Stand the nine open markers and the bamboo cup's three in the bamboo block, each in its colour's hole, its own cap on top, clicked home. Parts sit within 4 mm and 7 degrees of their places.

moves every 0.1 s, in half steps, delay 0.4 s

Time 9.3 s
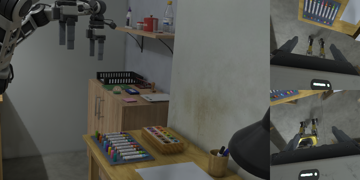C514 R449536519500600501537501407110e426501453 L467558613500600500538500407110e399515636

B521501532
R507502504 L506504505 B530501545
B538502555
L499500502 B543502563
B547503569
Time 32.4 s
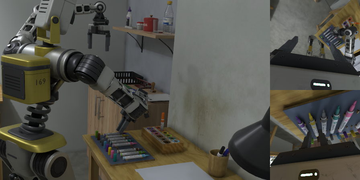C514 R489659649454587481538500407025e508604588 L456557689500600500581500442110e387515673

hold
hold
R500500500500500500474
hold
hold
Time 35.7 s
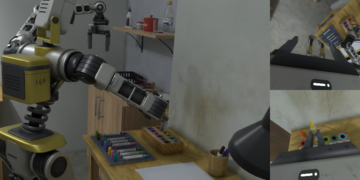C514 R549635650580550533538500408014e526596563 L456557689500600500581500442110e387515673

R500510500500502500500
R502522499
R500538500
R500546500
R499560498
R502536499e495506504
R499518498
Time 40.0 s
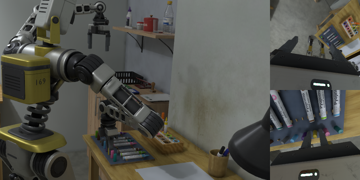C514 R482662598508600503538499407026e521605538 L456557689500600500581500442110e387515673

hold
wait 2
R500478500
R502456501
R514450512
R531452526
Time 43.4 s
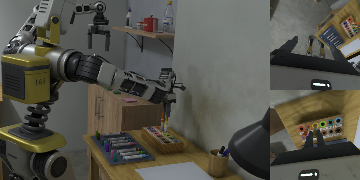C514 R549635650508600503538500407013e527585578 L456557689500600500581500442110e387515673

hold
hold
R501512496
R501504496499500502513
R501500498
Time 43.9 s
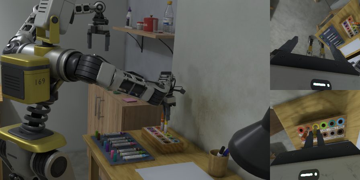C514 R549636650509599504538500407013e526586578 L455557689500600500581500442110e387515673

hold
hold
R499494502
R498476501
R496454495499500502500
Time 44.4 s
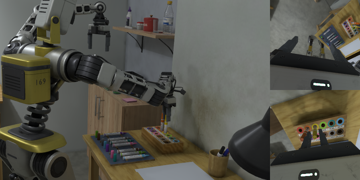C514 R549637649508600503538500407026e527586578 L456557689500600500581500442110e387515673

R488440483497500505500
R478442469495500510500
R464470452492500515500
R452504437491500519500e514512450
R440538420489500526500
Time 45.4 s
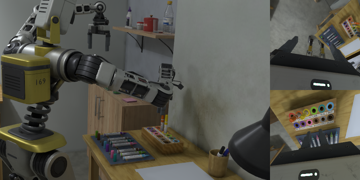C514 R536629633490599496538500407026e531588562 L456557689500600500581500442110e387515673

R436566415487500527500
R445562429489500524500
R464548452493500517500e493508471
R482534474497500509500
R493518492
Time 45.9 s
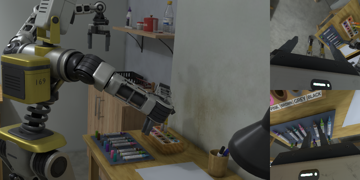C514 R515649606461591484537500407026e528595543 L456557689500600500581500442110e387515673

R498506499
hold
hold
R502514499
R500530500
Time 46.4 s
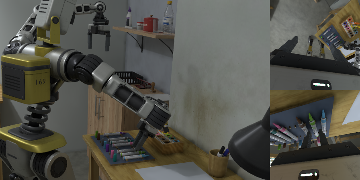C514 R510657599453587481537500407026e526597539 L456557689500600500581500442110e387515673

R500532500
R500524500
R498514501
hold
hold
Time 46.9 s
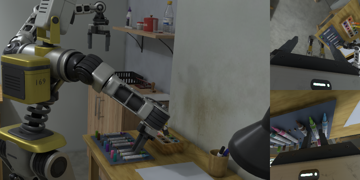C514 R510662599453587481537500407026e526599540 L456557689500600500581500442110e387515673

R502498499500500500474
hold
hold
R500500500
hold
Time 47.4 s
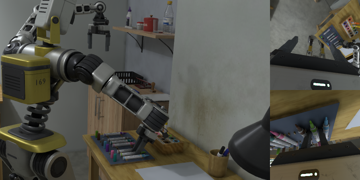C514 R510663599453587481537500407014e525599540 L456557689500600500581500442110e387515673

hold
hold
R501484502499500498500
R506466505501500496500
R523452520507500483500
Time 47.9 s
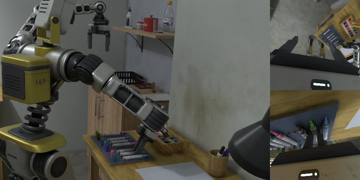C514 R510663599453586481538500407014e525599540 L456557689500600500581500442110e387515673

R543448537513500469500
R559448551520500456500
R566450559523500447500
R567454563524500442500
R565458562524500442500
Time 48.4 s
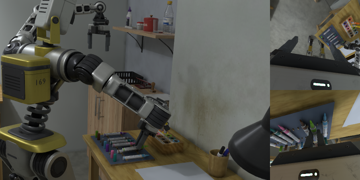C514 R515654604465593486537500407014e528595540 L456557689500600500581500442110e387515673

R560462559525500444500
R557464558525500444500
R555466556524500442500
R553470557526500442500
R550474556526500442500e496508520
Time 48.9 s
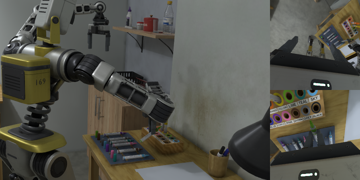C514 R533641619517598507537500407014e530592544 L456557689500600500581500442110e387515673

R547480552524500442500
R542490548522500447500
R535500539519500454500
R525510526513498469500
R513516515507498481500
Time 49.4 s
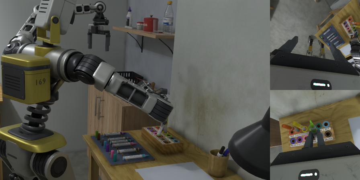C514 R548633636568568527537500407014e529594550 L456557689500600500581500442110e387515673

hold
hold
hold
hold
R500502500
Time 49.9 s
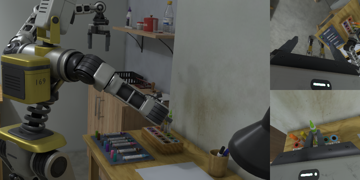C514 R553635641580550533538500407014e526598553 L456557689500600500581500442110e387515673

R500508500
R499516498499500498500
R499528498
R500542500
R498548501
R498540501e494510506
R500526500e497504505
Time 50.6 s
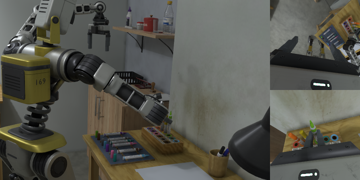C514 R553637641580550533538500407014e525600553 L456557689500600500581500442110e387515673

R500512500e499500502
hold
hold
hold
R500500500500500500512
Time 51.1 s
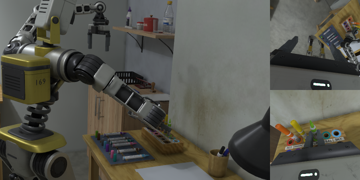C514 R553647641581549533538500407014e524602554 L456557689500600500581500442110e387515673

hold
hold
hold
R489496497499500502500
R467492495498500507500
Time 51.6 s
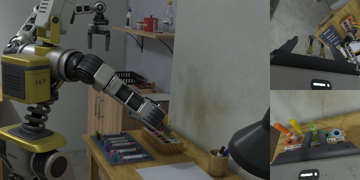C514 R553647641581549533538500407026e523602554 L456557689500600500581500442110e387515673

R436492497494502514500
R402498501491502524500
R381504507487500531500e480518537
R373508510484500536500e475520547
R369510511483500539500e466524554
R367510511483500539500e459528557
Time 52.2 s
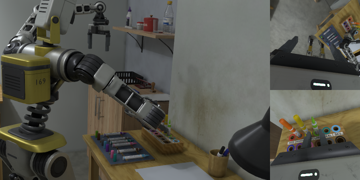C514 R543646640576557531537500407026e522604556 L456557689500600500581500442110e387515673

R367508511483500539500e451528557
R367508509483500539500e444526555
R367508509485500538500e441524552
R367508509485500538500e436524549
R373508510484500536500e434520545
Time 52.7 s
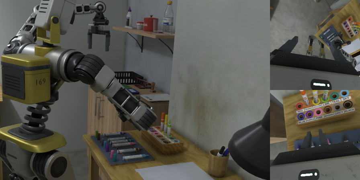C514 R504648644549585520538500407026e512611571 L456557689500600500581500442110e387515673

R381512509485500534500e436518536
R408516505488500529500e449514524
R444518502493500517500
R475514501498500507500
R492508500
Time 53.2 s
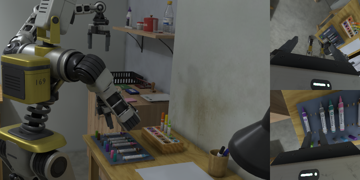C514 R469651647517598506538500407026e495617584 L456557689500600500581500442110e387515673

hold
hold
hold
R500520500
R500538500
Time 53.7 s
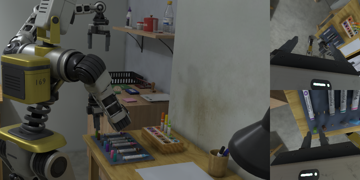C514 R461654648509600503538500407026e491618585 L456557689500600500581500442110e387515673

R500542500
R500534500
R500520500
hold
hold
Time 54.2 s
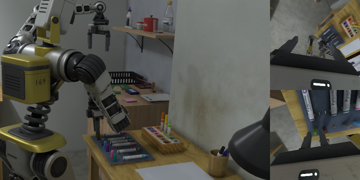C514 R461660648509600503538500407026e490619583 L456557689500600500581500442110e387515673

R500500500501500502474
hold
hold
hold
hold
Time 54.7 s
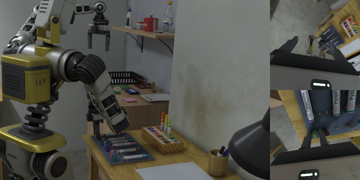C514 R461662648508600504538500407026e490620583 L456557689500600500581500442110e387515673

hold
R500476500
R504454501
R521446500
R547450498e537480503
R582454496e577458497
R613458493e609432488
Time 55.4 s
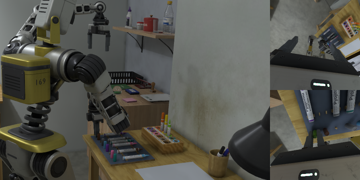C514 R461659648508600504538501407013e490619583 L456557689500600500581500442110e387515673

R627460492e603430475
R631462491e577446466
R630464494e558458465
R630466494e550460466
R632464493499502498500
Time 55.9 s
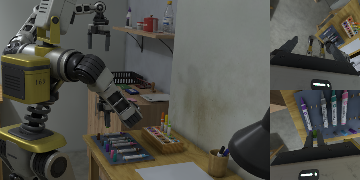C514 R485645646508600504538500407013e511607580 L456557689500600500581500442110e387515673

R631464491
R629464492
R627466492
R624470494
R611478493
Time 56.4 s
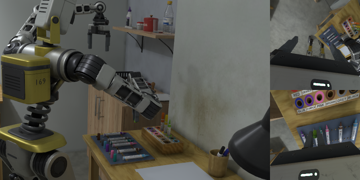C514 R517636643508600503537500407013e524596571 L456557689500600500581500442110e387515673

R578494495
R543506497
R516508499
hold
R498502501
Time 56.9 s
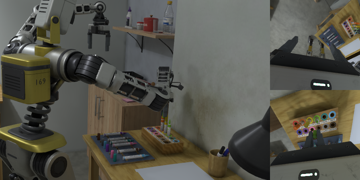C514 R551629641507600503537500407013e529587570 L456557689500600500581500442110e387515673

hold
hold
hold
R500518500
R500534500
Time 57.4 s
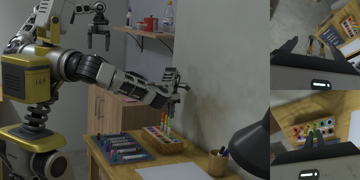C514 R553630641508600503537500407013e529587570 L456557689500600500581500442110e387515673

R500536500500498500500
R500530500
R500524500
R500522500
R499524498
hold
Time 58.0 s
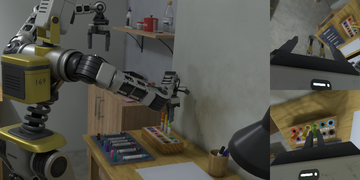C514 R553636641508600503538500407013e528589570 L456557689500600500581500442110e387515673

hold
R501510496
R501500496499500502512
R501498498
hold
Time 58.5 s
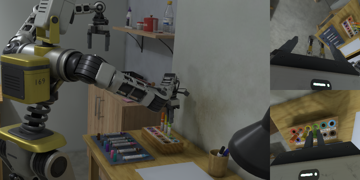C514 R553637641509600504538500407013e528590570 L455557689500600500581500442110e387515673

hold
R498496501
R489490499499500502500
R472484496496500507500
R439500492493500517500e498504501
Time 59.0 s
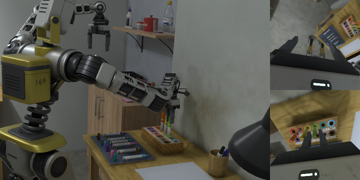C514 R553636641508600503538500407025e528590570 L456557689500600500581500442110e387515673

R408524486489500526500
R385542481485500532500
R375546480484500536500
R370548479485500538500
R372548478485500538500e475536501
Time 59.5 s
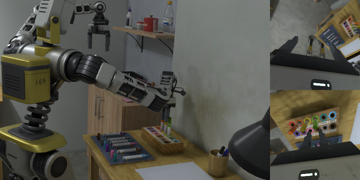C514 R540637639496600498538500407025e527591570 L456557689500600500581500442110e387515673

R379546481484500536500e480528502
R394544482487500531500e476530503
R429540488492500521500e478526503
R467532495497500509500
R489518499499500502500
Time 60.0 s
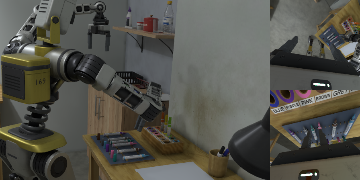C514 R503651634460590483538500407025e520601571 L456557689500600500581500442110e387515673

hold
R500500500
hold
R502502499
R500516500
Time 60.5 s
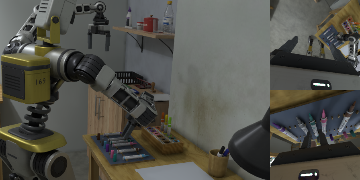C514 R496656633454587481538500407025e517605571 L456557689500600500581500442110e387515673

R500530500
R500530500
R500524500
R500514500
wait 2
R500498500500500500474
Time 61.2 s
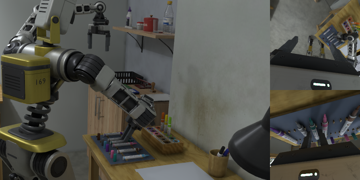C514 R496662633454587481538500407025e515607571 L456557689500600500581500442110e387515673

hold
hold
hold
hold
hold
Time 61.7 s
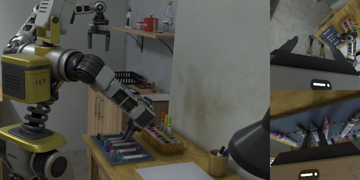C514 R496663633454587481538500407014e515607571 L456557689500600500581500442110e387515673

R502484499
R509466501501500498500
R530452503507500483500
R556448504513500469500
R579448505518500457500
R590452506522500447500
R592456505524500442500
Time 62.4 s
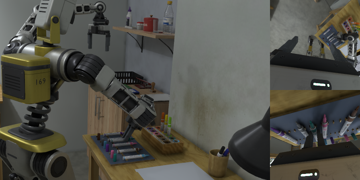C514 R499656633459590483538500407014e518605570 L456557689500600500581500442110e387515673

R589458504524500442500
R587460503525500444500
R582464502525500444500
R579468499524500442500
R577472497524500442500
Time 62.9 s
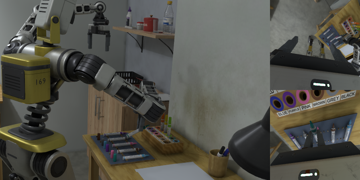C514 R520645634501600500538500407014e526597561 L456557689500600500581500442110e387515673

R574474496524500442500
R572478497524500442500e505494463
R566488497523500447500e501500468
R555498496519500454500e497506476
R537508497513500469500
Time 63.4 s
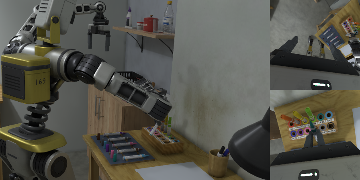C514 R544635633556580523538500407014e529593550 L456557689500600500581500442110e387515673

R520512498507500483500
R508508500504500493500
hold
R500500500
hold
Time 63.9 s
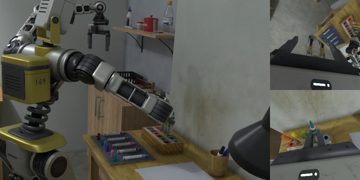C514 R556635632579551532538500407014e529594545 L456557689500600500581500442110e387515673

R500502500
R500510500
R500520500
R500536500
R500548500
R500544500
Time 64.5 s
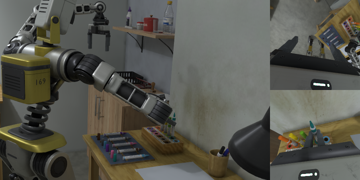C514 R557636632580550533538500407014e528595545 L456557689500600500581500442110e387515673

R498534501
R500518500
hold
hold
hold
